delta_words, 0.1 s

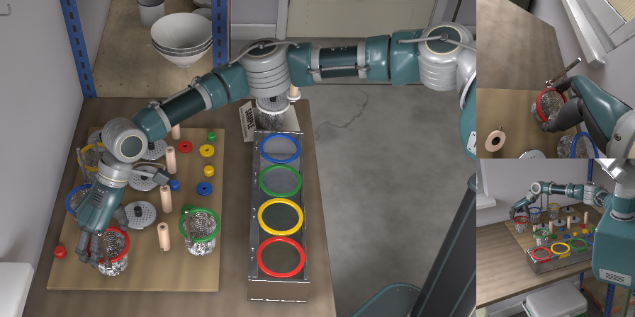R -250 964 671, 0 100 -1, -54 -1 -84, 81, tips 15 2 126, 23 98 127, 6 97 125, -10 40 63, -21 39 56. Base. Camera 1047, 1 73 68, 100 -1 0

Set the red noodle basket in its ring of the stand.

R right 1 up 18 near 1 tipaway 0 close 15t500519500i500491501m500486500r500500498l500500498 B500500500
